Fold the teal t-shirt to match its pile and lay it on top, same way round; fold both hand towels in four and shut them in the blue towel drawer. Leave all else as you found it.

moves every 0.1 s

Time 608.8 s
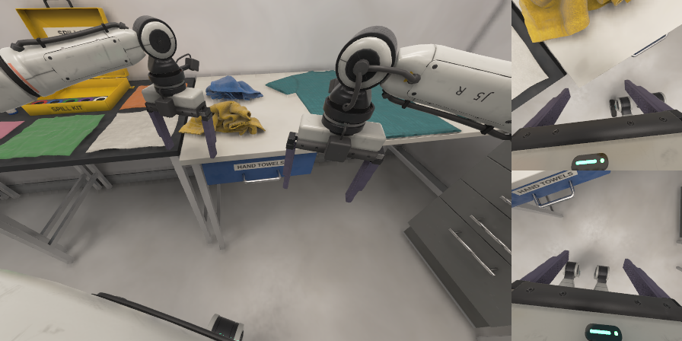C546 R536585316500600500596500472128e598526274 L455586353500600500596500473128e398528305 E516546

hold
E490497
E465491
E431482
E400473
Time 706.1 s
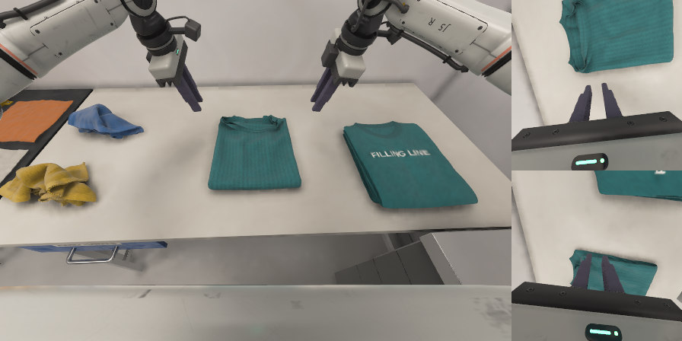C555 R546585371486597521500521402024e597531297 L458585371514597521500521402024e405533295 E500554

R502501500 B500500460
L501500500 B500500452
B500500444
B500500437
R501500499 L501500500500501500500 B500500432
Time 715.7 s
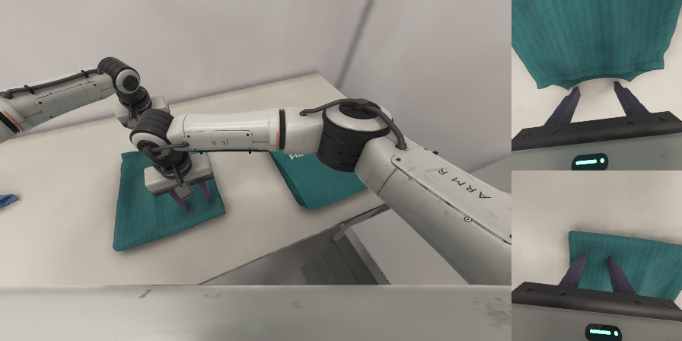C555 R461621307500600500407500464050e535547299 L419619370491597524407500464080e392543287 E500554

hold
hold
hold
L498485499500500500460
L496471498
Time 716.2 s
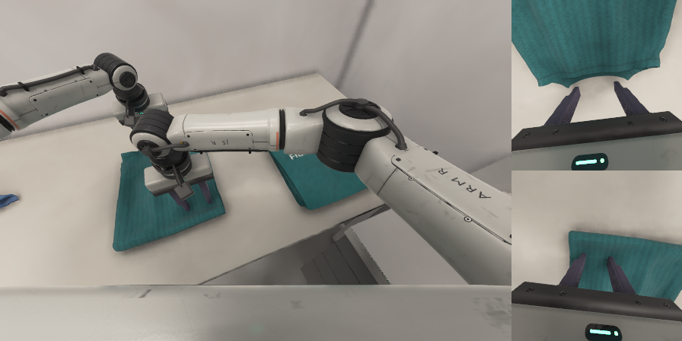C555 R461621307500600500407500464050e535547299 L418615370491597524407500464080e392542287 E500554

L495474496499501499500
L494487492496501499500
L491495483494500498500
L489498474493499497500
L487500466492500497500
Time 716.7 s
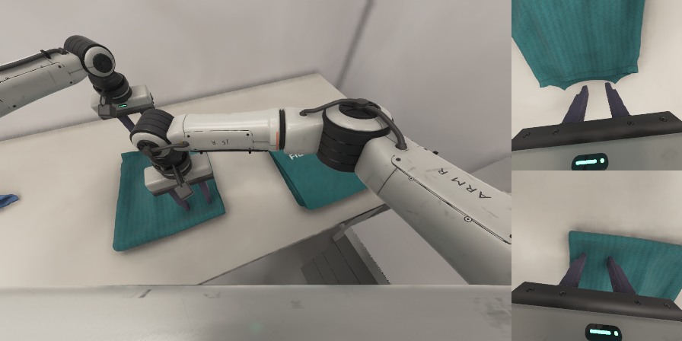C555 R461621307500600500407500464050e535547299 L413609360494599515407500464040e387539283 E500554

L487501464492500497500
L488501465492500497500e484497482
L488502468492500497500e486496483
L489510472493500497500
L491519477494500498500
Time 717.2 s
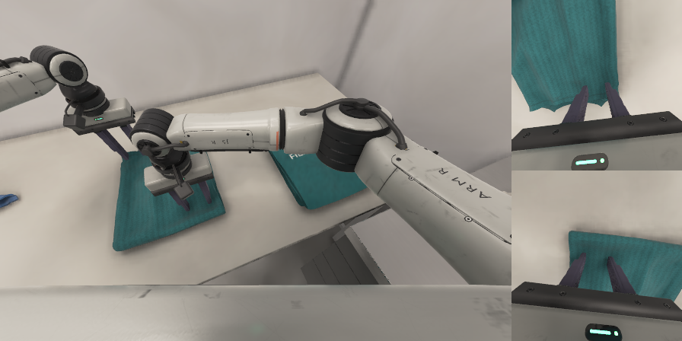C555 R461620307500600500407500464050e535547299 L407612343499600502407500464040e378538273 E500554

L495526487496500499500
L499528496
L500519500
hold
hold
hold
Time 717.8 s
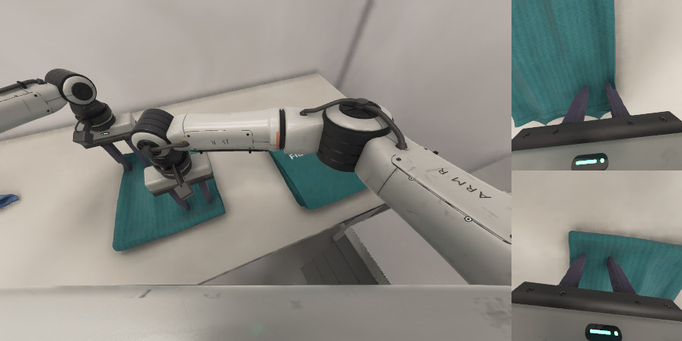C555 R461620307500600501407500464050e535547299 L406620341500600500407500464040e378542272 E500554

R505502503499495500500 L500502495500495500500
R511502507500490500500 L500502489500490500500
R514502510500488500500 L499502485500489500500
R513502510500488500500 L500502485500488500500
R512502511500488499500 L500502485499488500500
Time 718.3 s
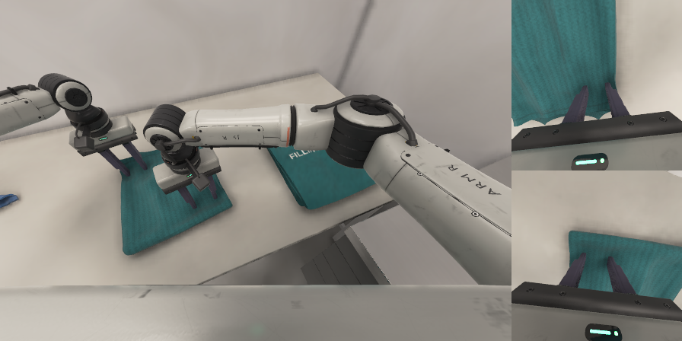C555 R465620310499600500413499450050e540547301 L406620336500600501413500450040e375541268 E500554

R512502511500488499500 L501502484499488500500
R512502511500488499500 L502502484500488500500
R511502511500488500500 L502501484500488500500
R510502512500488500500 L502501484499488500500
R510502512500488499500 L503502484499488500500
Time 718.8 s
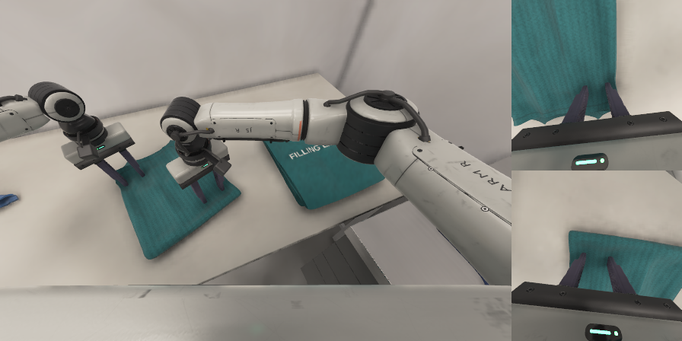C555 R470620316499600500426500432050e544546302 L407620328500600501427500432040e372541262 E500554

R510502512500488499500 L504502484499489500500
R509502511500489499500 L504502485499489499500
R506502508500493500500 L503502490
L501502496500497500500
hold
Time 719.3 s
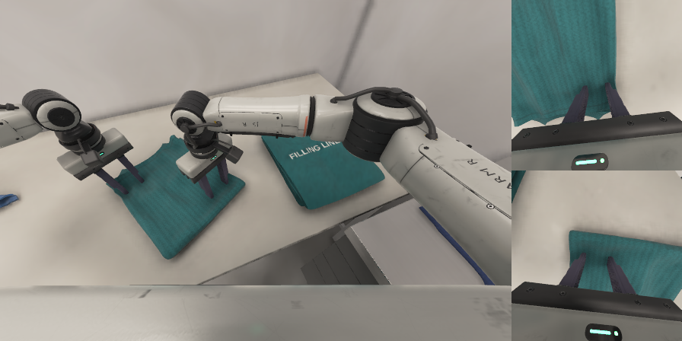C555 R473620320499600500437500422050e546545302 L409620322500600501437501422040e370541259 E500554

L500502499499500500500
hold
hold
hold
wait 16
R505502506500494499500 L504501493500494500500e498497496
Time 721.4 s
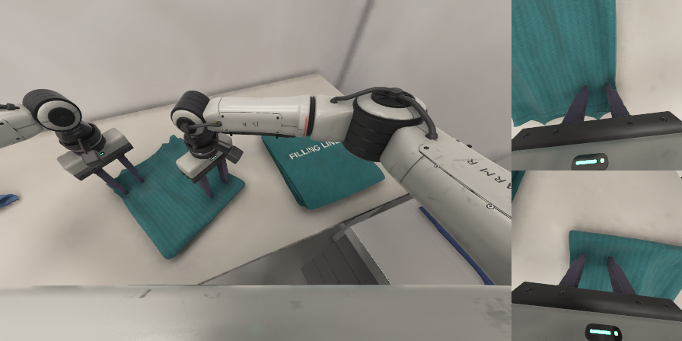C555 R473620320499600500438500422050e546545302 L409620322500600500438500422040e370541259 E500554

R509502512500488499500 L509501485500488500500e497495494
R511502516500486499500 L511502482500486500500
R510502516500486500500 L512502483499486500500
R509501516500486500500 L512502483499486500500
R509501515500486499500 L513501483499486500500
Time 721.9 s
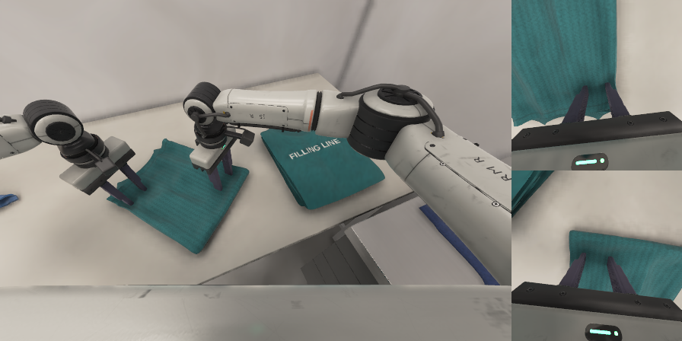C555 R477620327500600500459500409050e548545303 L415620313500600500460500408040e369540256 E500554

R508502515500485499500 L514501483500486500500
R506502515500485500500 L515502483500486500500
R505502515500486500500 L516502483499486499500
R505502514501486500500 L516501484499486499500
R503501514501486500500 L517501484499486500500
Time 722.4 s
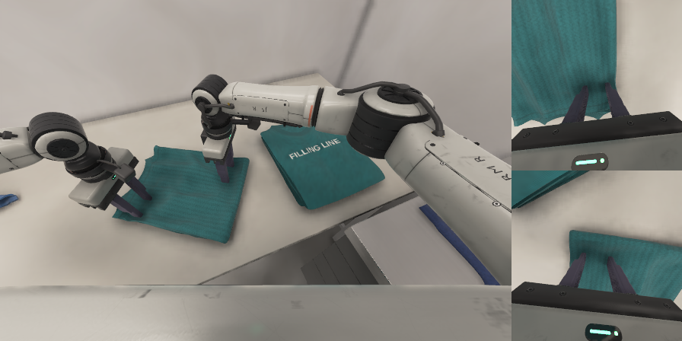C555 R480620334499600500485500401050e548544303 L423620304500600500485500401040e368540254 E500554

R503502514500486499500 L518502485500486500500
R502502513500485499500 L518502486500486500500
R501502512500485500500 L519501486499486499500
R500502512500486500500 L520501486499486499500
R499502512501486500500 L520502486500486500500
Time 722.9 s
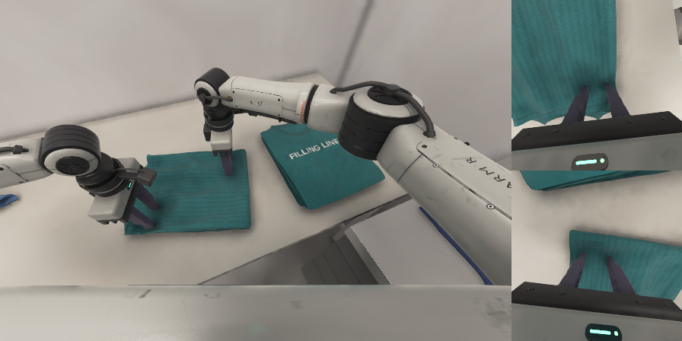C555 R480620340500600500511500401050e544544302 L433620297500600500511500401040e370542257 E500554

R498501511501486500500 L520502487500486500500
R498501510500485500500 L521501488499486500500
R497502509500485500500 L522501489499486500500
R497502508500487500500 L521501490500487499500
R498501505500492500500 L513501493500491499500
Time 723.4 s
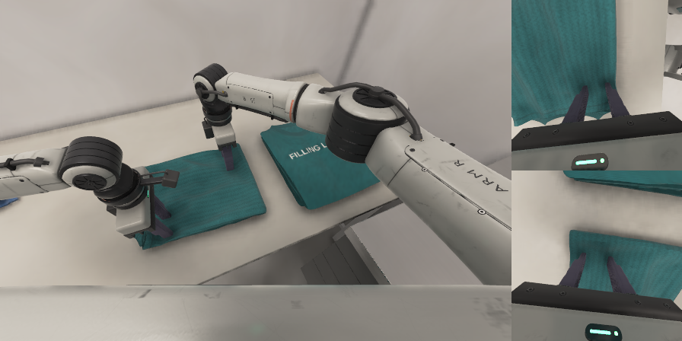C555 R478620345500600500534500406050e539544301 L444620291500600501535501406040e374545264 E500554

L505502497
R500502501
R500502501501499500500
hold
L500501500
hold
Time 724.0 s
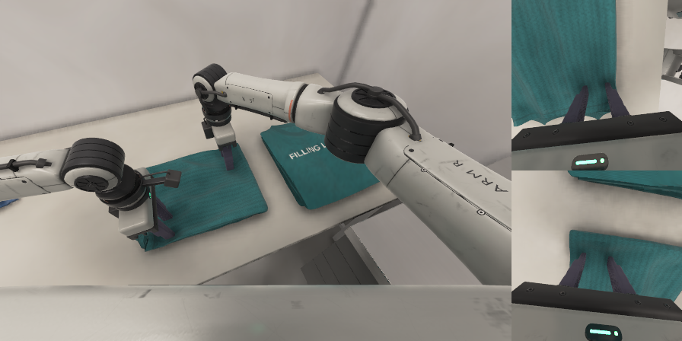C555 R478620345500600500536500407050e538544301 L444620291500600500536500407040e374545265 E500554

R501498501500500500506 L500498500500500500516
R502481500500502500500 L500481501500502500500e499490501
R504464498500505500500 L499465504500505500500e499481502
R509466495500510500500 L498467509500511500500e501485503
R514480492499516500500 L498480514499516500500
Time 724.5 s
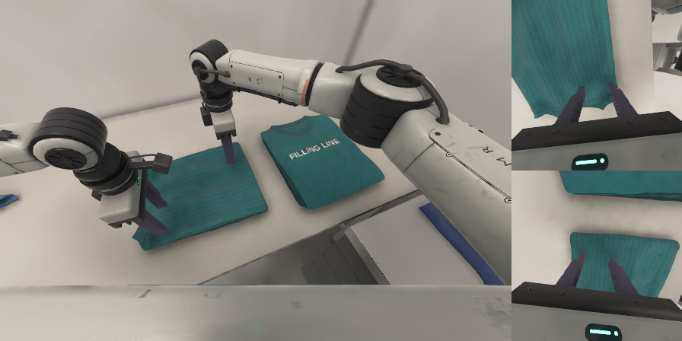C555 R481609344500600501525501403056e543538303 L444608293500600500525500403056e374540266 E500554

R521489490499519500500 L497489522499519500500
R526490487500519500500 L497491529500519500500
R530492484500519500500 L497492534501519500500
R532494482499519500500 L497493537501519501500
R531495481499519500500 L497495538500519501500
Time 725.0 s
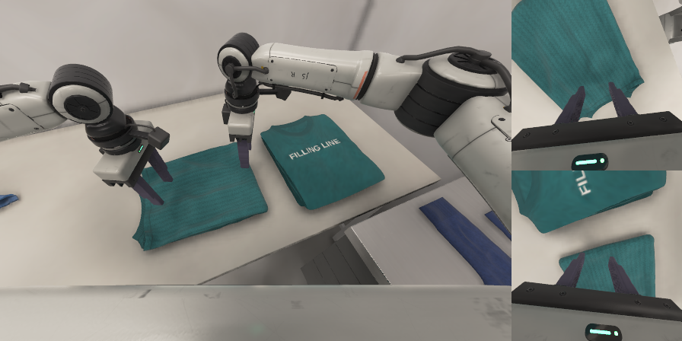C555 R496604335500600501489501401056e563535305 L442604310500600500489500401056e377539271 E500554

R529496481499519500500 L498496539500519500500
R524497482499519500500 L499497537501519500500
R518498483499519500500 L500498534501519500500e512496515
R511499483499519500500 L502499529500519501500
R506500484498519501500 L505500525500519501500
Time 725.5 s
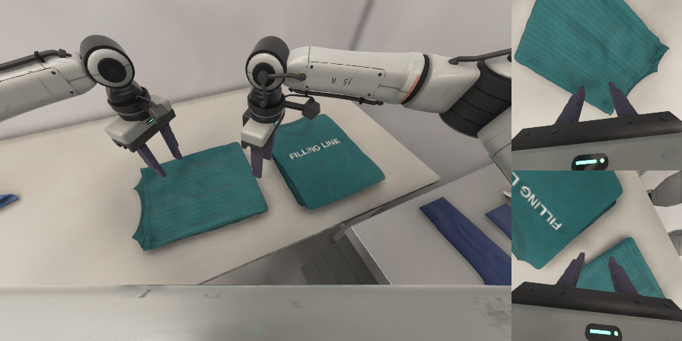C555 R506602326499600500454500411056e578534303 L443602328499600498454498411056e385537280 E500554

R503501485497519501500 L511501522500519502500
R502502485497519501500 L517501520499519502500
R502502484498519502500 L523501519499519502500
R501502484498518502500 L527502519499519502500
R501502485498518502500 L530502518499519502500
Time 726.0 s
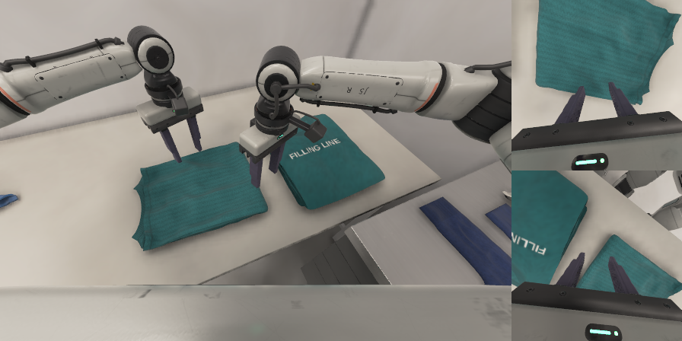C555 R507603317495600497426495433056e583536302 L454603339495600497426494433056e398538292 E500554

R500502486498519502500 L532503517499518502500
R500503486498519502500 L534503517499518502500
R500504487498518502500 L536504517499518502500
R499505489498516502500 L536505517499516502500e543496515
R497507490498513502500 L535507517499513502500
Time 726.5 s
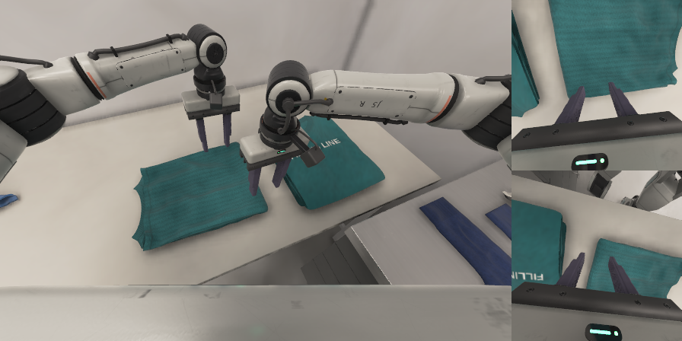C555 R507605310490599496409490461056e587538300 L473605349490599495409489461056e420537302 E500554

R492514491498507503500 L538514517499507502500
R488520493498502504500 L538520515499502503500
R491514495 L524514509
L508505503
R499500500
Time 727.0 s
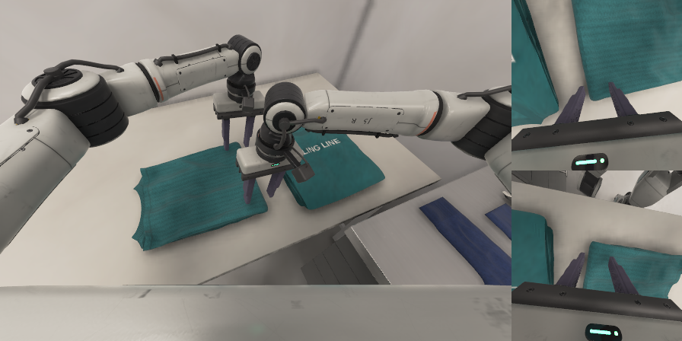C555 R503611308486599495408485464056e587543300 L486611353486599494408485465056e442540305 E500554

hold
hold
hold
R500507499 L500507500
R499513499 L500513500
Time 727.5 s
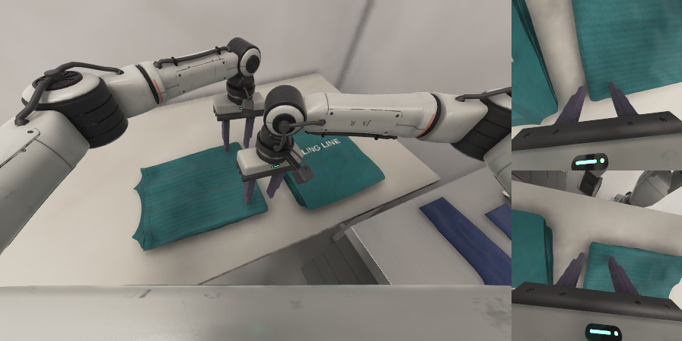C555 R503613308486599495408485464056e587543300 L485613354486599495408485464056e441540305 E500554

R499516500 L500516500
R499515500 L499516500
R500516499 L499516499
R500515499 L499515499
R500509500 L500509500
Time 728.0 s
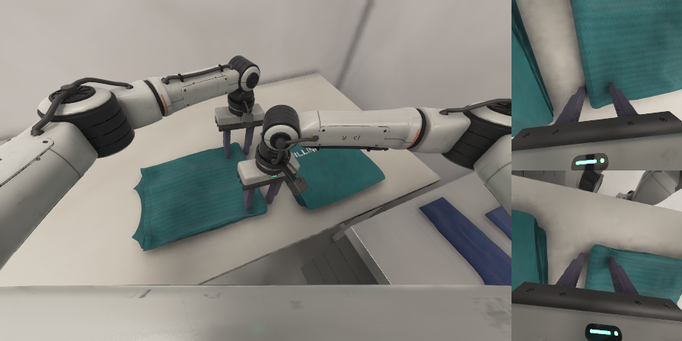C555 R503621307486599495408485464056e586548299 L485621353487599495408486464055e442545304 E500554

hold
hold
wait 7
R497502499499500502487 L496501499499500502487
R494502498499500503500 L494501498498500504500
R494502498499500503500
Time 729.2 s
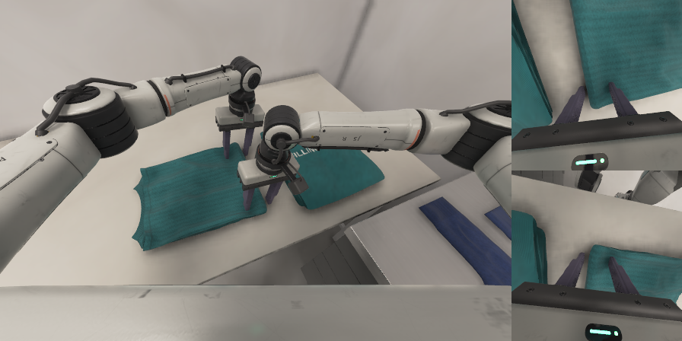C555 R502621307484599494408483465048e586548299 L484621353484598494408483465056e443545304 E500554

L496502499
hold
hold
hold
hold
R497501499499500503490 L496501499499500503490
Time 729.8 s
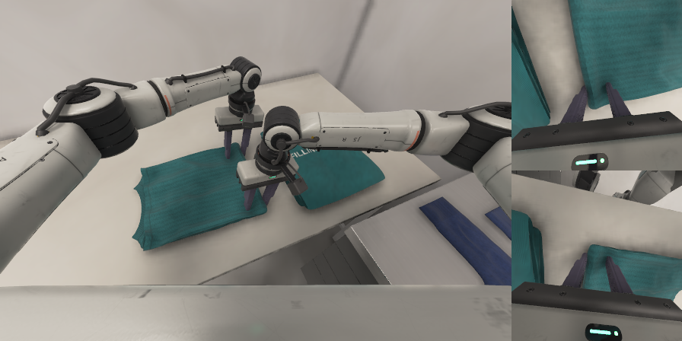C555 R501621307483598493408482465043e587549299 L484621353483598493408482465043e443545304 E500554

R495501498498500505490 L494501498498500505490
R495502498498500504490 L495502498498500504490
R497502499499500502496 L498502499499500502497
hold
L499502500
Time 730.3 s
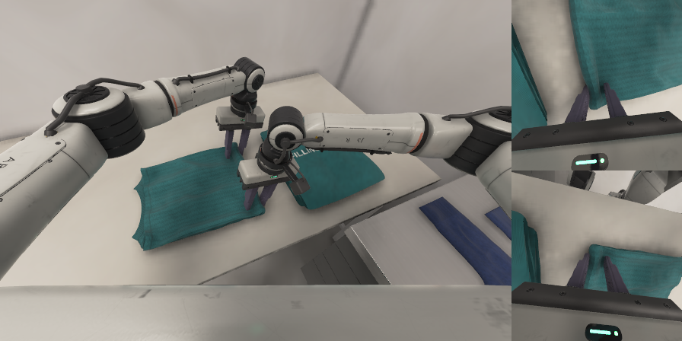C555 R500621307479597492409477465034e588550298 L482621352478597492409477465031e446545304 E500554

L499502500500500500500
R499502500500500500497
hold
hold
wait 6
R496501499499499503490 L497501499499500502490
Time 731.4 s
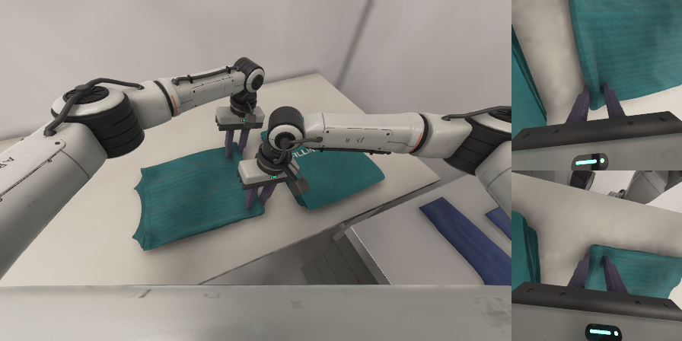C555 R500621307479597492409477465032e588550298 L482621352478597492409477465031e446545304 E500554

R494501498498499505490 L494500498498500504490
R495501498499500504490 L495501499499500504490
L498501500
hold
R500501500500500500490 L500501500500500500490
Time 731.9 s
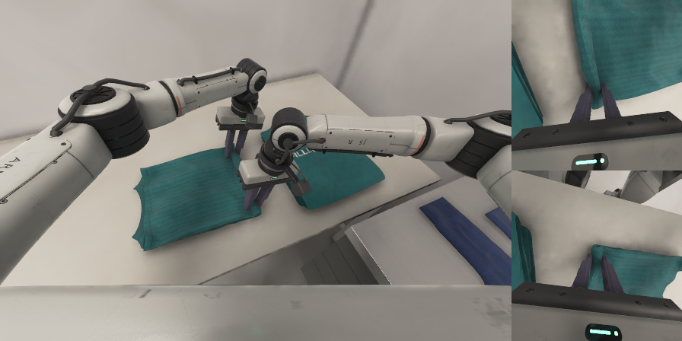C555 R498621306474596491410472465023e590551297 L481621352474596490410472465022e448545304 E500554

R500501500500500500490 L500500500500500500490
R500501500500500500490 L500501500500500499490
hold
R501502501500500499493 L499502500500500500493
R501502501500500499493 L499502500500500500493
